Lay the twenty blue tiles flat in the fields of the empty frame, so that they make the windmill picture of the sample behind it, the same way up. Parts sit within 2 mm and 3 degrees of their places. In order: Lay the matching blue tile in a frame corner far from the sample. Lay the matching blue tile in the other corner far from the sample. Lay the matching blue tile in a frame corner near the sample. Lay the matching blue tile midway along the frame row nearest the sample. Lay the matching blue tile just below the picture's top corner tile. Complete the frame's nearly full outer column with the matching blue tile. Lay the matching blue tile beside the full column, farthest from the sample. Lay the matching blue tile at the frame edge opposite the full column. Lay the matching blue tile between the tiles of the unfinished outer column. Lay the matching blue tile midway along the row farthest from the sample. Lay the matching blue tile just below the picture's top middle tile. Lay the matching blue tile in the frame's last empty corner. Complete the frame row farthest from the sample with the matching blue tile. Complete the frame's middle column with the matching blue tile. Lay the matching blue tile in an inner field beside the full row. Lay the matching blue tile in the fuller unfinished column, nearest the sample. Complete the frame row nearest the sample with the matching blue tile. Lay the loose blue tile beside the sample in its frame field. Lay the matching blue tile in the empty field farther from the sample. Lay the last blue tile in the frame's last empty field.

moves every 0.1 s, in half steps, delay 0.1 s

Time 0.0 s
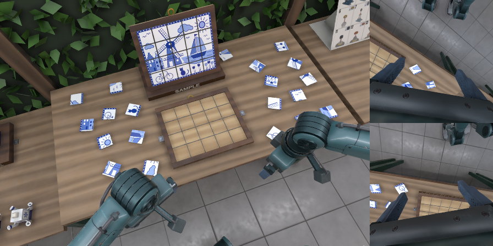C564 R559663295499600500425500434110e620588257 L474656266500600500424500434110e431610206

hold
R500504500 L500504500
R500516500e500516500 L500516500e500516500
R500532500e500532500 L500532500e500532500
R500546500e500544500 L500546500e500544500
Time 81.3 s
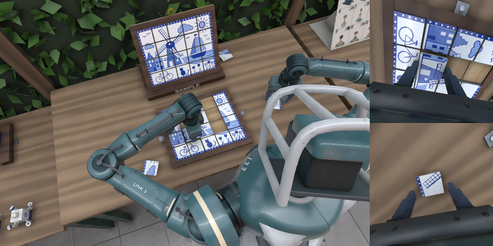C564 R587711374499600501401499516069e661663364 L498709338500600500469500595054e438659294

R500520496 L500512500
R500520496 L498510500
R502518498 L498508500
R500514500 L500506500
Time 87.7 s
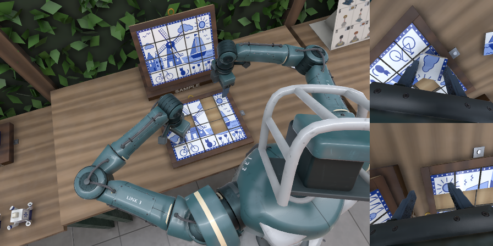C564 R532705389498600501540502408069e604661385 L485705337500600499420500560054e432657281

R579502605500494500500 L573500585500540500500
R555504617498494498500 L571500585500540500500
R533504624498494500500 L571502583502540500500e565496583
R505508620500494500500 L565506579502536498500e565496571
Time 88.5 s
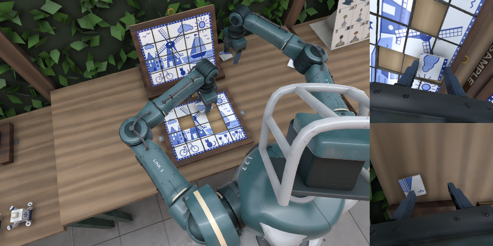C564 R544708434499600500547500412069e603661385 L513707370499600499461501592054e458657317

R476514540 L522508530500514500500
R484510522 L512506516502508500500
hold
hold
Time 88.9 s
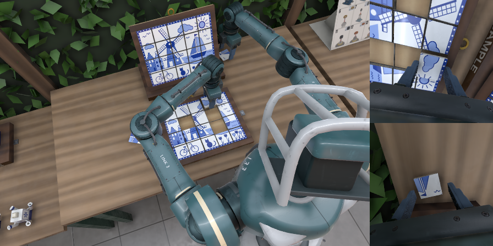C564 R541710442499600500548501412069e587660382 L517709375500600499469501595054e465658322

hold
L500500500
R498502502
R498508504500498500500 L498506500
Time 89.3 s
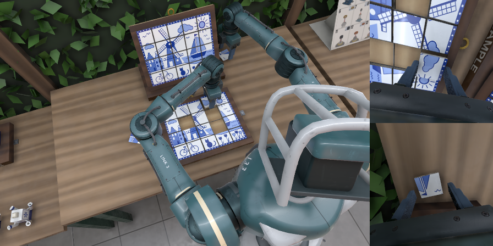C564 R540710442499600501548501412069e586660382 L517709375500600500470500595054e465658322

R498514506500496500500 L498512500498498500500
R498518506 L498514498
R498518504 L498514500
R500514502 L498510502
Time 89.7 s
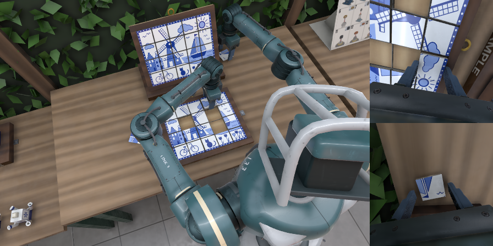C564 R540713444499600501550501413069e583661381 L517711375500600499469501595054e465659322

R500510500 L498508502
R500506500
R500504500502500500479 L500502500500500500515
hold
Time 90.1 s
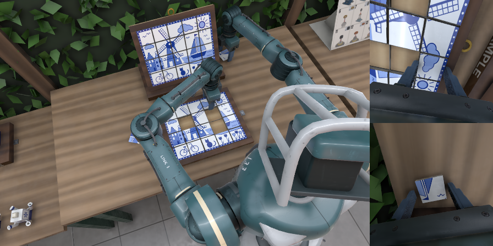C564 R540715444499600501550502413069e582662381 L517713375500600499469501595054e465660322

R500500500500500500500
hold
hold
R500500500500500500492
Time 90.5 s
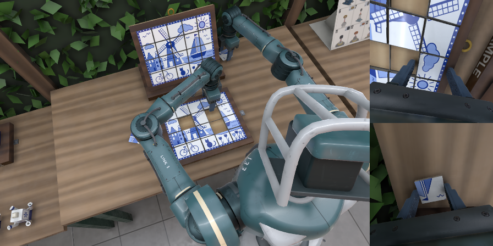C564 R540715444499600502550502413055e583662381 L517713375500600499469501595069e465660322

R500496500 L500498500
R500484500 L500488500
R502468498 L498476498
R508458492500506500500 L492470494500496500500
R514458480500514500500 L480470490500492500500
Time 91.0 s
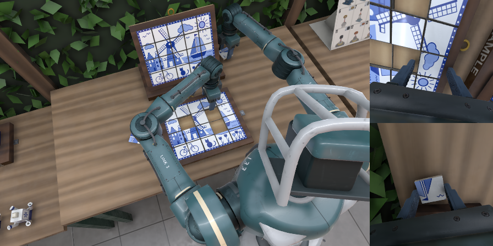C564 R540711443499600502550502413054e583661381 L516710375500600499469501595069e465659322

R524470464500524500500e584494521 L466478484500486500500
R530482450500532500500e596500517 L454486476500482500500
R533488438498538500500e596506509 L446492473500478500500
R535492418498546498500e596510503 L434496467500472500500
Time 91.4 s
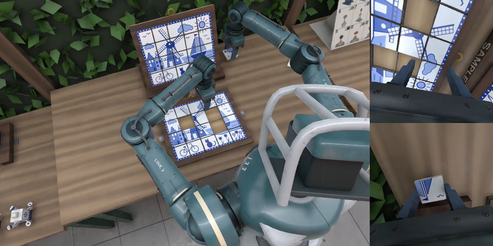C564 R545706435499600502532503405054e599659385 L509706371500600499458501591069e459657318

R537496402498556498500e594508497 L420498461500466500500
R531498386498564498500 L408500455500462500500
R519500374498570498500 L402502451498458500500
R497500368498572500500 L397500449498456500500e441498419
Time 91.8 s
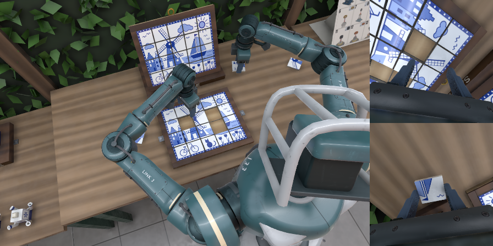C564 R551705416499600502498502400054e619661384 L494705364500600499440501580069e447657306

R477502366498572500500 L395500447500456500500e447494415
R455502370498574500500 L395500447500458500500
R435500379498574500500 L395502449498458500500
R417504389498574500500e414494511 L395508449498456500500
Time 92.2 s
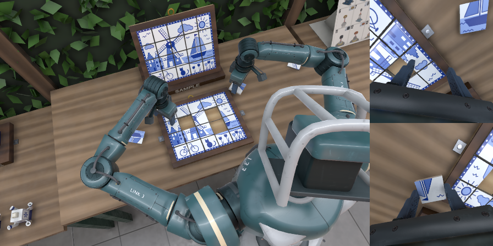C564 R546705386499600502442501418054e622663384 L469705352501600499416501554069e435657288

R405510399500572500500 L397514449500456502500e473506416
R409514417500566502500e400500499 L408516453500462502500
R419514435500556502500e410512493 L424516463500470500500e487504442
R442516459498540502500 L448518475498478500500
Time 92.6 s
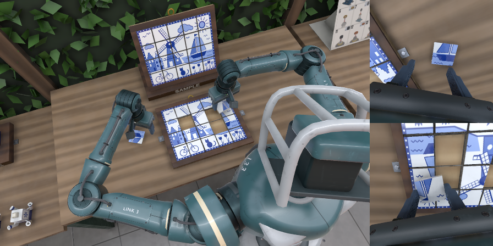C564 R528708366499600501411500455054e602662385 L449708341501600499404501527069e430659271

R464508476500522502500 L468510486500486500500
R486508490500510502500 L486510492
hold
hold
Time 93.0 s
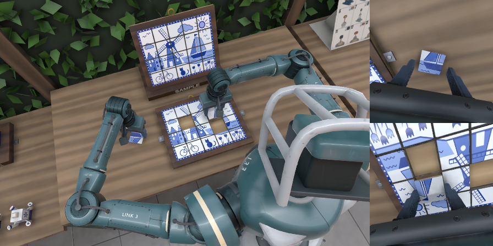C564 R521709361499600501405499469054e593664384 L443710339501600499402501518069e429660265

hold
hold
R500504498500498498500 L502506500500500502500
R502508498 L502514502
R502510498 L502520502
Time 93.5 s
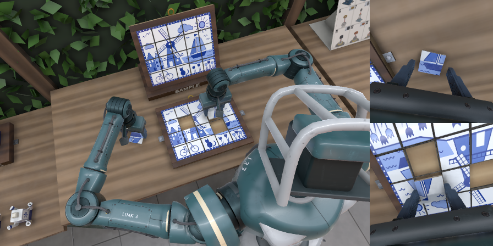C564 R521710361499600501405500468054e592664384 L443711339500600499402500518069e429660265

R502510500498498500500 L500520500
R500508500 L500516500
R500506500 L500512500
L500508500
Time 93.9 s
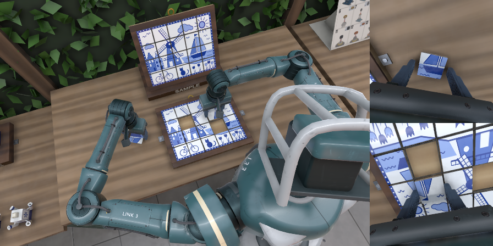C564 R521712361499600500405499467054e593665384 L443715339500600499402500518069e429662266

R500502500500500500515 L500504500500500500479
hold
hold
hold
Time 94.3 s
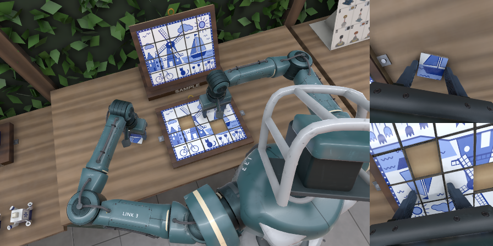C564 R521712361499600500405499467069e593666384 L443716339500600499402500518055e429662266

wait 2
R500498500 L500498500500500500492
R500490500 L500486500
R500480500 L502470500500502500500
R508472504500498500500 L508458500500508500500
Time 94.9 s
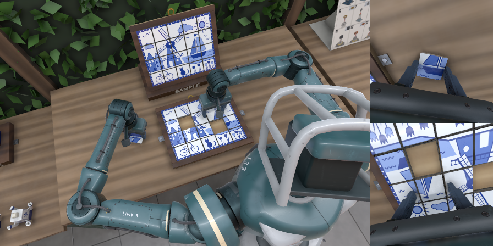C564 R521711361499600500405499467069e593665384 L443714339500600499402500518054e429662266

R522472514500496500500 L520456502500518500500
R550478536500490500500 L542466504500538500500
R579484553500484500500 L566476507500560502500
R603492569500478500500 L586488509500578502500e508488540
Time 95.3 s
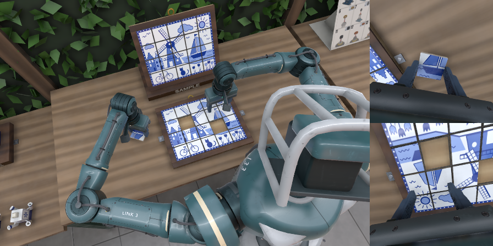C564 R528706366499600500407499463069e598663385 L449706339500600499407500538054e429659267

R615498577500474500500 L596496511500588500500e510490546
R621500581500472500500 L602500511500592498500e512494550
R623502581500474498500 L604500511500594500500
R623500581500474498500e616496465 L604500511500594500500
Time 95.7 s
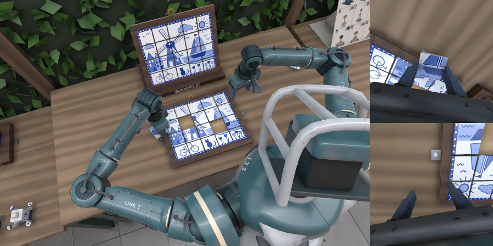C564 R549705380499600500414499448069e623664383 L467705341499600500441500581054e431658276

R623500581500472500500e604492459 L602500511500594500500
R621500581500472500500e594494455 L602500511500592498500
R621500581500474500500e578500455 L602500511500594498500
R619502581500474500500e564498459 L602500511500594498500
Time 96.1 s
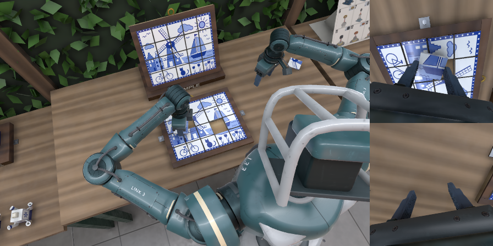C564 R578705399499600500428499431069e646663375 L491705344500600500514500599054e436658290

R619504579500472498500e552496463 L602504511500592500500
R619508579502472500500 L602508511500592500500
R615512577502474500500 L598510511500590500500
R601516569502478500500 L586512509500580498500
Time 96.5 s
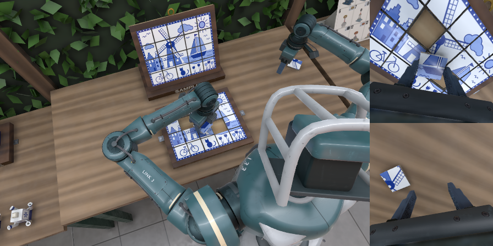C564 R603706416499600500442500419069e658662367 L513706346500600500573500568054e447658306

R581518555500482500500 L570514507500564498500
R552516535500486500500 L544512506500542498500
R528510520 L524508504500524500500
R510504508 L508504502
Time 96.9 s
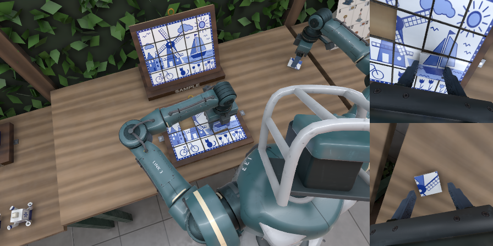C564 R618710427499600500452499412069e660663364 L526708348501600499594500533054e457660316

R502502502502500498500
hold
hold
R500508500500498500500 L498504498
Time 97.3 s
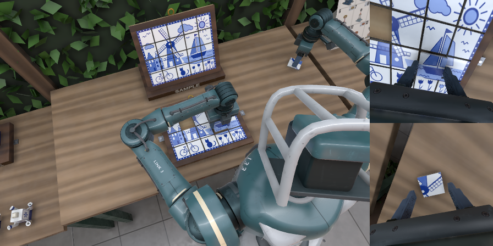C564 R619710427499600501452501412069e660663364 L526709348500600500595500531054e458660317

R500516500500496500500 L498508496
R500522500500496500500 L498512496500500502500
R498522500 L500512498
R498520500 L500508500
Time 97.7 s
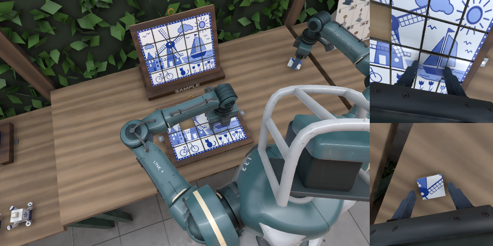C564 R619713427499600501454501411069e661664364 L526710347500600500595500531054e458661317

R500514500 L500506500
R500508500
R500504500500500500479 L500502500500500500515
hold
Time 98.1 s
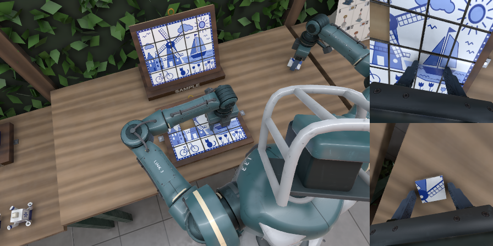C564 R619716427499600501454501411069e661665364 L526712347499600499595501531054e458662317

hold
hold
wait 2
R500496500500500500492 L500496500
R500484500 L500478500e502480500
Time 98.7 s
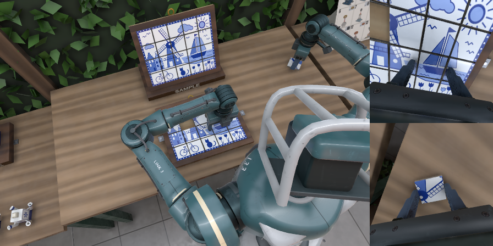C564 R619716427499600501454501411055e661665364 L526712347500600499595501531069e458662317

R498470498 L498456500
R490458494 L494438498
R478456486500504500500 L484432494500498500500
R450462470500510500500 L464434486500496500500
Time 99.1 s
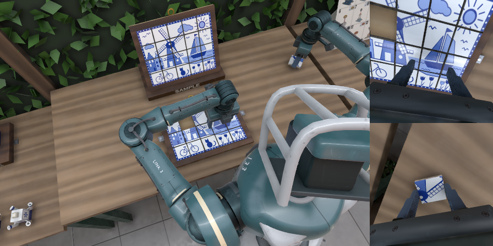C564 R618712427499600501454501411054e661663364 L526706347499600500595501531069e458657316

R422474453500514500500 L442446479500492500500
R397488439500518498500 L426468473500490500500
R383496433498520500500e466498528 L416488469498490500500
R377500429498522500500e456496534 L414498469498490500500
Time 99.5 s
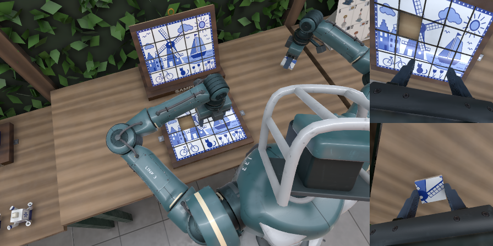C564 R603705418500600502446501416054e658663367 L515693343500600500593500536069e450652309

R375500427500522500500 L414500469500488500500
R375500427500522500500 L412500467500488500500e449508418
R375500427500522500500 L412500467500488500500e455502414
R375500427500524500500 L412502469500490500500
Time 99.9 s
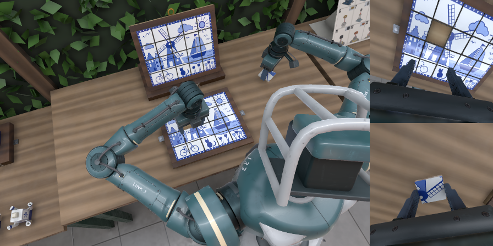C564 R577705402500600501434501425054e646663375 L496692336500600500590500543069e438654293

R377500427500524502500 L412500469500490500500
R377498427500522502500e392494533 L412500469500488502500
R375500427498522502500 L414500467500488502500e481506420
R375500427498522500500 L414500469500488500500e485504420
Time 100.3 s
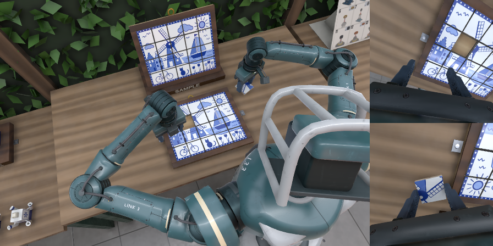C564 R554705389500600501424500436054e625663383 L480692331501600500587500549069e431656274

R377500427500524500500 L412498469500488500500e489504420
R377504427500524500500 L412502467500490500500e495510428
R377502427500522502500 L414500469500490500500e499504432
R377504427500520502500 L414500469500488500500
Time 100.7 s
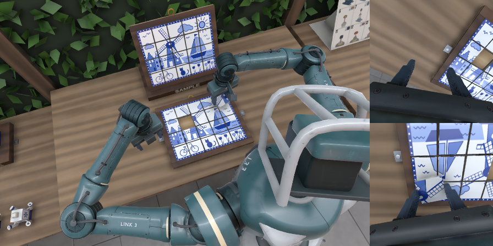C564 R525705371500600500413500451054e598661385 L459693323501600500582500557069e428658258

R381510427500522502500 L416498469500488502500
R395514437500520502500 L426500473500490502500
R415516449500516502500 L440500479500492502500
R446512469 L462500486
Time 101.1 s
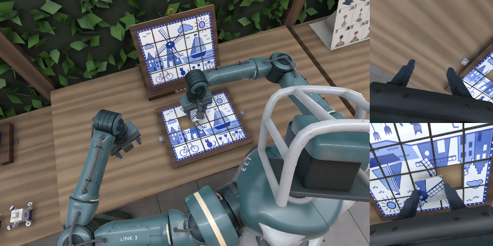C564 R501707357500600500407500464054e573662377 L442692317500600500577500564069e429659246

R470508484500504502500 L480500492500498500500
R490504496 L492500498
R498502498500502500500
R500500500
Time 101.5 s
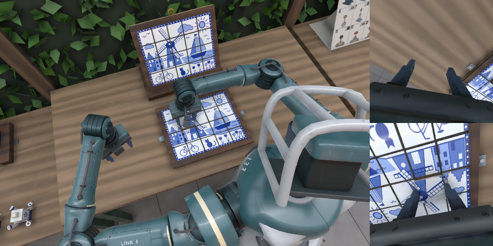C564 R493709352499600501405499469054e565663373 L436693314500600500576500565069e429659243

hold
hold
R500504502500498500500
R500508502
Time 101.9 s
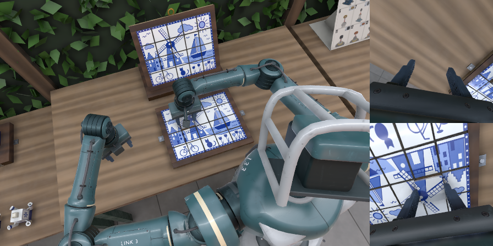C564 R493709352499600501405499469054e565663373 L436693315500600500576500565069e429659243

R502512502
R502512500
R500510500
hold
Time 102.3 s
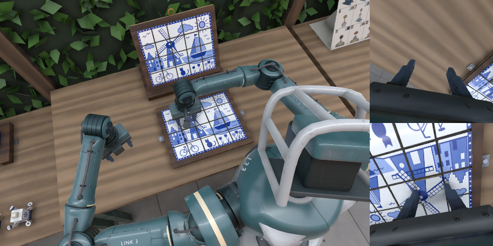C564 R493711352499600501405499468054e566664373 L436693315500600500576500565069e429659243

R500502500
R500502500502498500515
hold
R500500500500500500500
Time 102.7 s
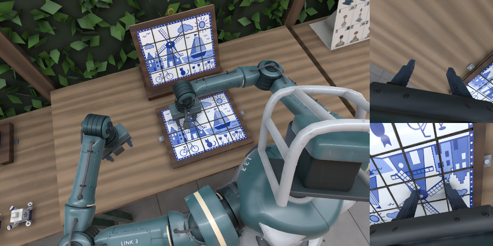C564 R493712352499600501405500468062e565664373 L436692315500600500576500565069e429659243

hold
R500496500
R500478500
R502456500
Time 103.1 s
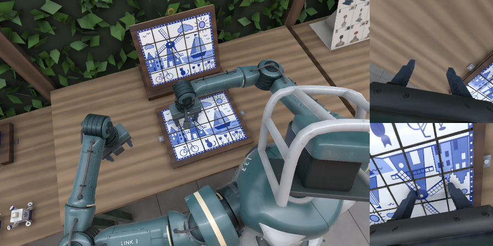C564 R493711352499600501405499468069e565664373 L436693315500600500576500565069e429659243

R510440506500498500500
R522430514500496500500
R550434532500492500500e550446526
R578444547500488500500e578448537
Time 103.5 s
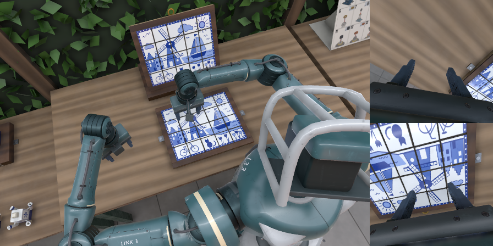C564 R495700354499600501406499467069e567659374 L436693315500600500576500565069e429659243

R605466563498484500500e606476545
R619486571498482500500e622488541
R623496577500480498500e630484531
R625498575500480498500e630492519
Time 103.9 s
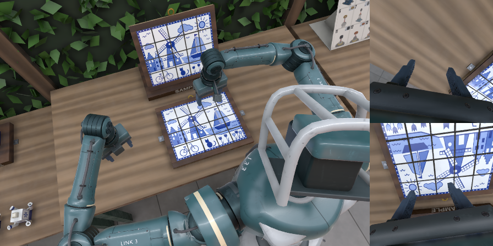C564 R519693368499600501410499456069e588652382 L436693315500600500576500565069e429659243

R625502575500480498500
R627502577498482498500
R625500575498482498500
R621502571500482500500
